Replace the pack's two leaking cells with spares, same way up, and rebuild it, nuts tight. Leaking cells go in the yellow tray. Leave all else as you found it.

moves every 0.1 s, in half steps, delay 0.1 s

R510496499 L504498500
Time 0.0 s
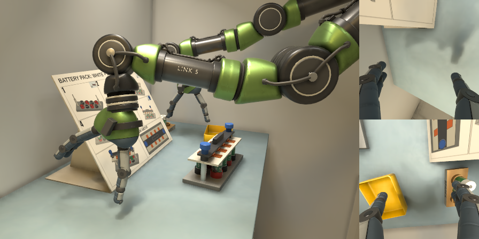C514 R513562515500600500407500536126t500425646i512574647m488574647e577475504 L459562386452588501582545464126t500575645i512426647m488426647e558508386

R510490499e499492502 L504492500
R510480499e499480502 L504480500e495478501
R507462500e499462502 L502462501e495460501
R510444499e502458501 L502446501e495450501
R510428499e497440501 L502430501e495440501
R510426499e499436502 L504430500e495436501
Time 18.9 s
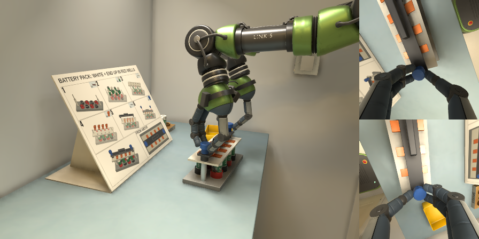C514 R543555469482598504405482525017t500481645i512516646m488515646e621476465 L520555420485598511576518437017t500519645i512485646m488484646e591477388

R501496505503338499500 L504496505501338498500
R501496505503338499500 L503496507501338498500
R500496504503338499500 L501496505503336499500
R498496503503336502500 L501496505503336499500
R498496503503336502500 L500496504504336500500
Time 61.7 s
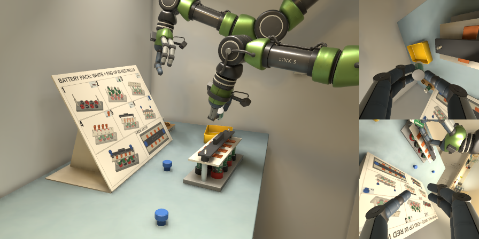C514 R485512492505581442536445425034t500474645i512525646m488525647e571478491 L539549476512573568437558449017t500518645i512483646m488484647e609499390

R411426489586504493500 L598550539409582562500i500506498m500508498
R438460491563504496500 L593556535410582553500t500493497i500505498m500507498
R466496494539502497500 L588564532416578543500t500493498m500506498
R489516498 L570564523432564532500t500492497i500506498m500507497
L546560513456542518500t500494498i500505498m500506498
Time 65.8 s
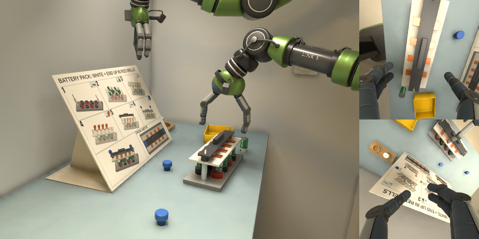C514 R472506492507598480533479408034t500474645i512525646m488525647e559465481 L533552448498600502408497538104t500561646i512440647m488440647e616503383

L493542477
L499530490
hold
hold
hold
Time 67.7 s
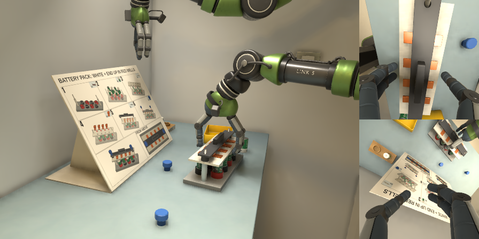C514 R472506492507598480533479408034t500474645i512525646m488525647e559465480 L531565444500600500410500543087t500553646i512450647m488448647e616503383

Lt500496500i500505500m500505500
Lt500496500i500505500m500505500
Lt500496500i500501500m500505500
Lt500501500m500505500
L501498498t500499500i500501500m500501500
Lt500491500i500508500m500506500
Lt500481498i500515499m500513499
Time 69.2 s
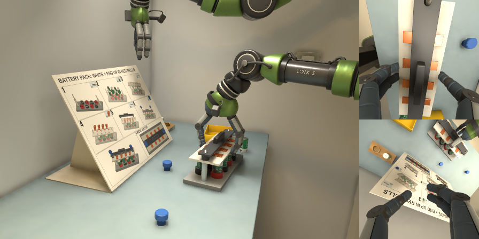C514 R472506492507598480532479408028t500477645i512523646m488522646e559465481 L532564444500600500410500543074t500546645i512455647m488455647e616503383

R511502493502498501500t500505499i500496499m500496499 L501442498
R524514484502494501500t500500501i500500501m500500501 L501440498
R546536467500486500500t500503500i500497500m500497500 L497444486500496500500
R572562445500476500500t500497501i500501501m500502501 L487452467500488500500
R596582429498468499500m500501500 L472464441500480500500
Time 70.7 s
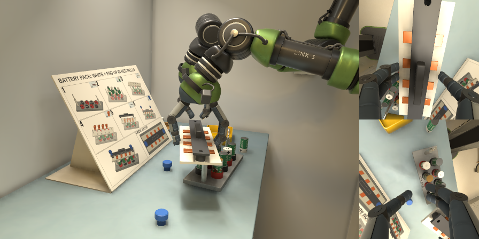C514 R522550456518598490583480449026t500478645i512521647m488521646e613504470 L511550405500600500400500496074t500546645i512455647m488455647e609502375

R541574473 L445502393500462500500
R519552488 L445502393497462501500
L447504394499462502500
R503512499 L446502396499464502500
L447502394499464502500
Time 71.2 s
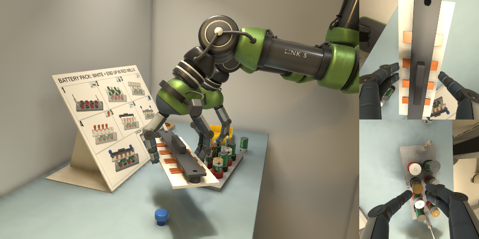C514 R528563452519598491588479457026t500478645i512521647m488521646e618505470 L500551384500600500405500470074t500546645i512455647m488455647e601500372

L449502395499466502500
L449502398497470501500
L455502411500476500500
L465500433
L479498457499492502500
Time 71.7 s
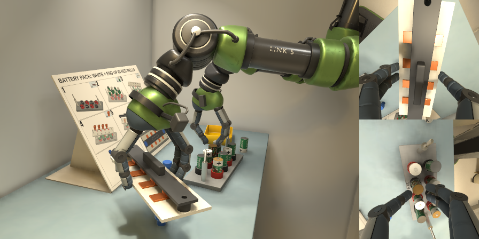C514 R528563451518598491588479457026t500478645i512521647m488521646e618505470 L489553364500600500413500451074t500546645i512455647m488455647e591495367

L492496479
hold
hold
L503494499
hold
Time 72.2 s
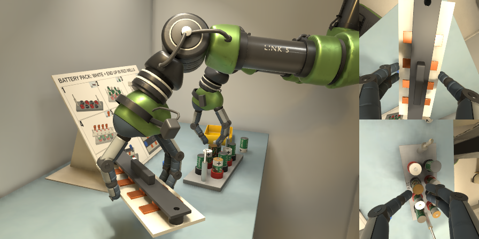C514 R528563452518598491588479457026t500478645i512521647m488521646e618505470 L487553360500600500414500449074t500546645i512455647m488455647e590494366

hold
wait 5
R502500504 L502494504
hold
hold
hold
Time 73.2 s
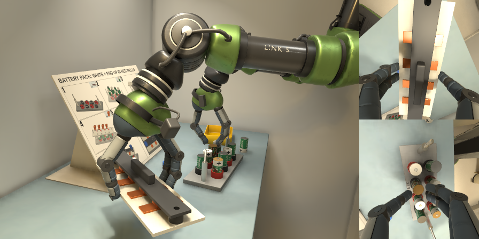C514 R528563452518598491588479457026t500478645i512521647m488521646e618505470 L487553360500600500414500449074t500546645i512455647m488455647e590494366

L503496502
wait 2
R503502502
R503508502
R503518502
R503524502
R503524502
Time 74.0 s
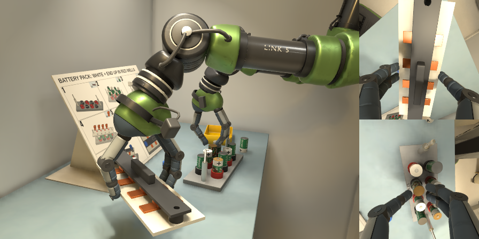C514 R528565452519598491588479457026t500478645i512521647m488521646e618505470 L487553360500600500414500449074t500546645i512455647m488455647e590494366

R502518501
R503510499
hold
hold
hold
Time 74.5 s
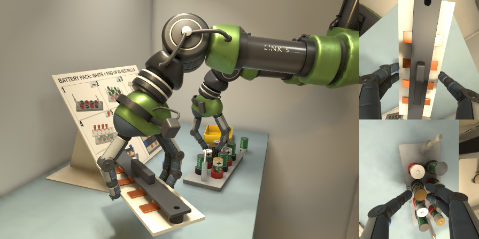C514 R528568452519598491588479457026t500478645i512521647m488521646e618505470 L487553360500600500414500449074t500546645i512455647m488455647e590494366

R503500502500502500500t500504500i500496500m500496500
R503502502502504501500i500495500m500495500
Rt500504500i500495500
R502500501i500495500m500495500
Rt500501500i500499500m500499500
R503496499t500504499i500497499m500497499
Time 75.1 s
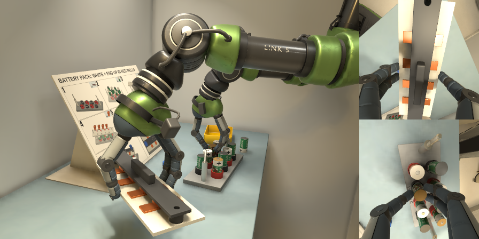C514 R528568452518598491587480455019t500480646i512517647m488517647e618505470 L487553360500600500414500449074t500546645i512455647m488455647e590494366

R503482499498498499500t500508497i500495498m500495498
R503464499498496499500t500510496i500493497m500493497
R502442501
R503424507t500509497i500493498m500492498
R506414525500502500500m500492498
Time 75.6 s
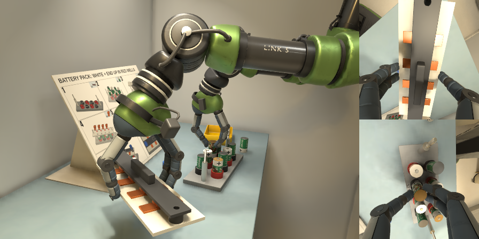C514 R528563452519598491588479457017t500482645i512516646m488517646e618505470 L487553360500600500414500449074t500546645i512455647m488455647e590494366

R511416551499508502500
R522438592497514501500
R531466628497518501500
R537494653498520499500
R541510662501522498500
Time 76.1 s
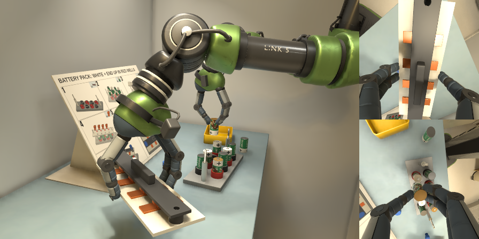C514 R531550467517598488584479451017t500482645i512516647m488517647e623506474 L487553360500600500414500449074t500546645i512455647m488455647e590494366

R543520666503522499500
R545526662503520499500
R543530651503518499500
R538532635503516499500
R529536596503512499500
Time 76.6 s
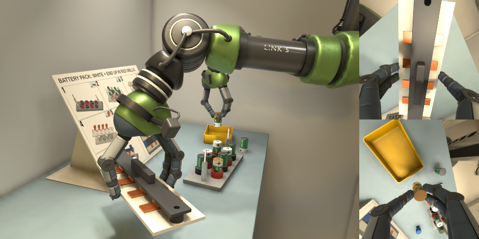C514 R539555499516598486576479439017t500482645i512516647m488517647e628507478 L487553360500600500414500449074t500546645i512455647m488455647e590494366

R519536558
R509526524
R504514509
hold
R502500501502500501500
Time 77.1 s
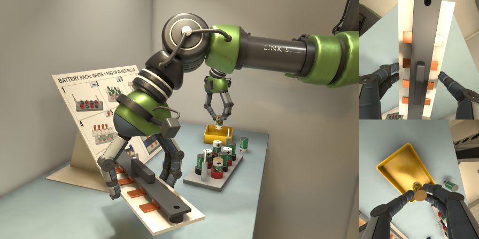C514 R541560509516598486574479436017t500482645i512516647m488517647e628507478 L487553360500600500414500449074t500546645i512455647m488455647e590494366

hold
R503498499
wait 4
R501498498
hold
hold
hold
R504502498
R504510498502500501500
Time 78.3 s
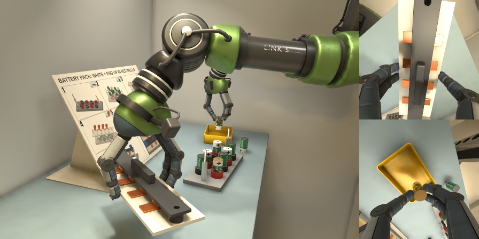C514 R541560509515598486574479436017t500482645i512516647m488517647e628507478 L487553360500600500414500449074t500546645i512455647m488455647e590494366

R505524496502500504500
R505534496
R504542498
R504544498
R503536499
